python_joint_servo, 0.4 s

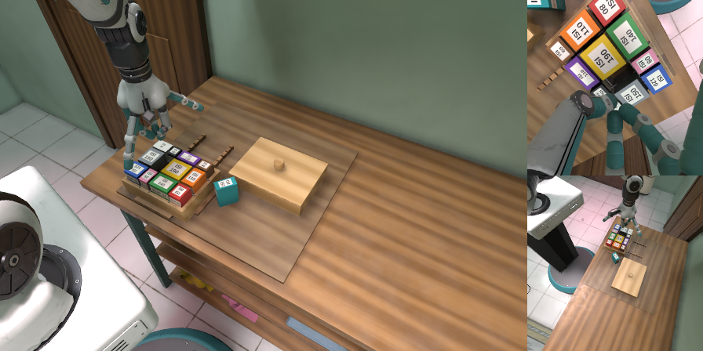R joints -38 21 122 0 37 -62, 405 274 184, 0 0 -100, -19 98 0, 6, tips 0 -10 147, 113 -36 129, 7 9 147, -7 9 147, -113 -37 129. Torso joints 752. Base. Camera 149 -304 685, 48 46 -75, 68 -73 -1
arm.servo_j([-0.671, 0.365, 2.129, -0.006, 0.644, -1.081])
arm.gripper.move(0.006)
arm.move_thumb(0.000, -0.010, 0.147)
arm.move_index(0.113, -0.036, 0.129)
arm.move_middle(0.007, 0.009, 0.147)
arm.move_ring(-0.007, 0.009, 0.147)
arm.move_little(-0.113, -0.037, 0.129)
torso.move(0.752)
base.move(0.000, 0.000, 0.000)

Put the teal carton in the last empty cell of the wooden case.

arm.servo_j([-0.662, 0.342, 2.132, -0.012, 0.668, -1.071])
arm.gripper.move(0.015)
arm.move_thumb(0.000, -0.016, 0.147)
arm.move_index(0.112, -0.036, 0.129)
arm.move_middle(0.010, 0.013, 0.146)
arm.move_ring(-0.010, 0.014, 0.147)
arm.move_little(-0.113, -0.036, 0.129)
